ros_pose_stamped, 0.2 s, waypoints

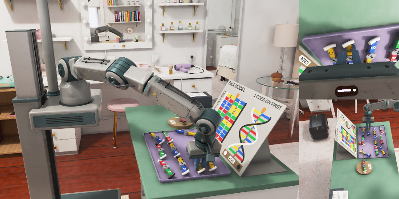R 552 -423 771, 1 31 -95, -100 1 -1, 13. Base. Camera 259 -1268 1319, 12 95 -30, 99 -13 -2
pose: {position: {x: 0.5524, y: -0.4233, z: 0.7714}, orientation: {x: -0.694, y: 0.703, z: 0.109, w: 0.116}}
gripper: {position: 0.0131}
base: {forward: 0.0000, left: 0.0000, turn_left: 0.000}

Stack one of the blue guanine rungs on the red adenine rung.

pose: {position: {x: 0.5524, y: -0.4234, z: 0.7853}, orientation: {x: -0.694, y: 0.703, z: 0.109, w: 0.116}}
gripper: {position: 0.0000}
base: {forward: -0.0001, left: 0.0000, turn_left: 0.000}
